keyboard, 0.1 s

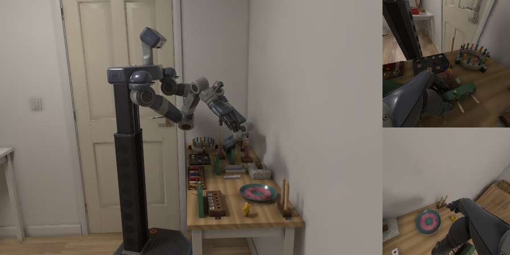R 173 321 1340, 27 94 20, 61 -1 -79, 96, tips 15 -12 123, 21 106 124, 4 106 125, -13 107 122, -28 104 102. L 239 588 1817, 17 80 58, 99 -14 -9, 18, tips 15 -27 125, 21 -60 126, 4 -61 126, -13 -60 123, -28 -59 109. Base. Camera 664, -1 24 97, 100 2 0

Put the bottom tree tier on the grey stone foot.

L> x18 thumb 1 -7 -3 index 0 4 -2 middle 0 2 -1
